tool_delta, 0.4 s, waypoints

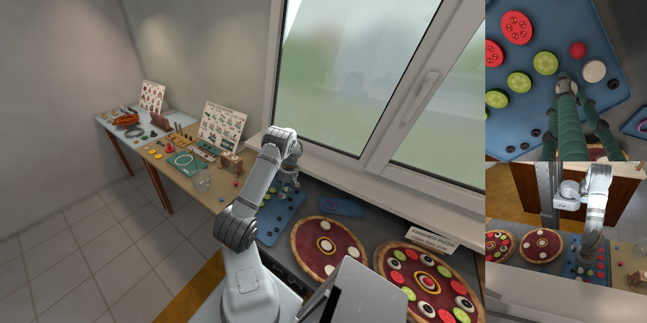R 216 737 629, -1 100 0, 52 0 85, 42. Base. Camera 760, 0 63 78, 100 0 0

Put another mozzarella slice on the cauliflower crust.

R473469459500500510498
